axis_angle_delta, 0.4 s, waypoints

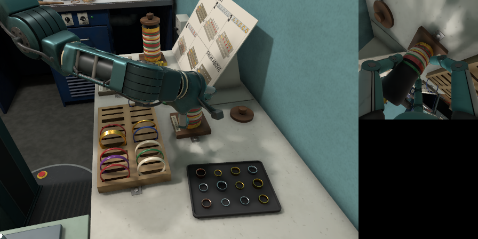R 609 -151 909, 15 57 -81, -95 -15 -28, 68, tips 0 -47 152, 32 18 151, -37 22 153. Base. Camera 536 -700 1325, 7 76 -64, 100 -8 1

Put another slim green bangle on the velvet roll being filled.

position: 0.0 0.0 -0.3; rotation: -0.80 -0.50 -0.33 0.2; gripper: 6.9; thumb: 0.0 0.0 0.0; index: 0.1 0.1 0.0; middle: 0.0 0.0 0.0
